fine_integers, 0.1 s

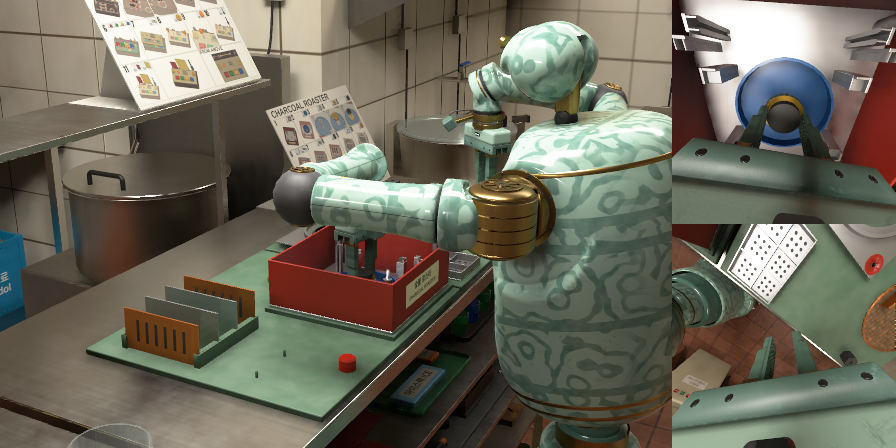R 380 -297 1037, 0 -1 -100, 87 -49 0, 25. L 465 44 924, 0 1 -100, -5 -100 -1, 43. Base. Camera -457 1361 1567, 57 -76 -32, -80 -60 -1
38028,-29690,103664,27103,15796,-108,2499,46501,4418,92357,-31347,714,-49,4325,0,0,0

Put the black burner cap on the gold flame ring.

38026,-29679,103666,27101,15794,-108,2498,46501,4492,92306,-31399,715,68,6625,1,4,5
